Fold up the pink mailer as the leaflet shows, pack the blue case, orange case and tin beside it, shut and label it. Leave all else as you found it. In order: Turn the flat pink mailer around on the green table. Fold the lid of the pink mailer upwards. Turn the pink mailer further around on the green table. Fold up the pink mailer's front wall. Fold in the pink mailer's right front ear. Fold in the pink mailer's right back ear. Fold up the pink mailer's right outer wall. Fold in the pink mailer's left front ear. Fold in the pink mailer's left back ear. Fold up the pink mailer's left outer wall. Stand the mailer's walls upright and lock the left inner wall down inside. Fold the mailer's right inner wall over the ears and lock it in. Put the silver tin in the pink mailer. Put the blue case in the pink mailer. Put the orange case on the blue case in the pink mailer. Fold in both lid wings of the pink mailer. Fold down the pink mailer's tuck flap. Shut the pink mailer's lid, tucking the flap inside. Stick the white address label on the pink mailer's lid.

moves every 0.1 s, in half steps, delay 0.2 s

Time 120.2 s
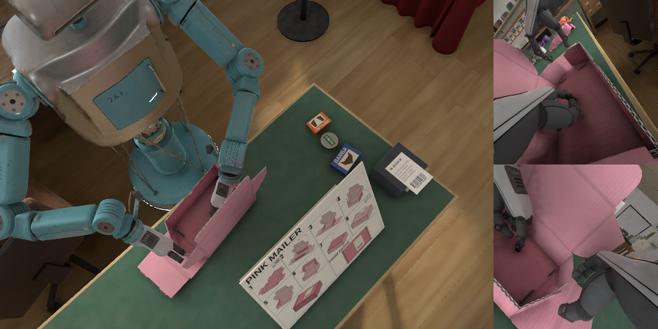C568 R426770293505600497584494445053t515512624i521579625m504581626e330724306 L463784332505599510541489591000t532422595i529391621m505459564e482733419

R533524540i501512502
R522520524t501500500i501513502
Ri500502500 Li499499500
Ri500498500
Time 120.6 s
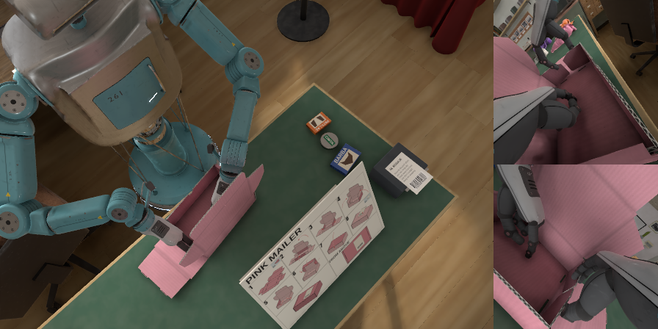C568 R431773300506600495582492444052t514512624i521578625m504581626e336730308 L463784332503600508541491591000t532422595i529391621m505459564e482734420

hold
Rt501499501m500501500
R504502502t502493501i500505500m501508500
R507502507t502486500i500513500m501515499 Li498498500
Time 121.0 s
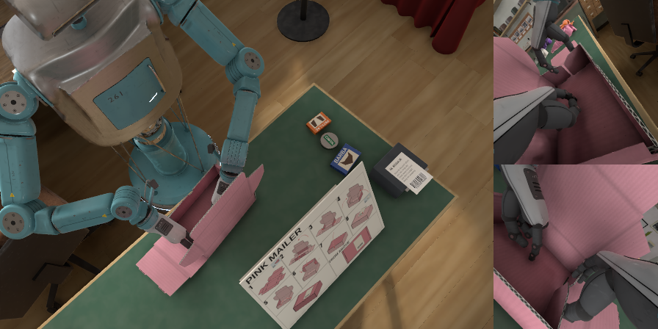C568 R433774302506600496582493444054t514512624i521582626m504581626e337730308 L463784332503600508541492591000t532422595i529391621m505459564e482734420

R512502511t502482499i499517499m501519499
R512502511t502483498i499515498m501517498
R512502511t501487498i499510498m501514498
R514500510i498504499 Li499497499
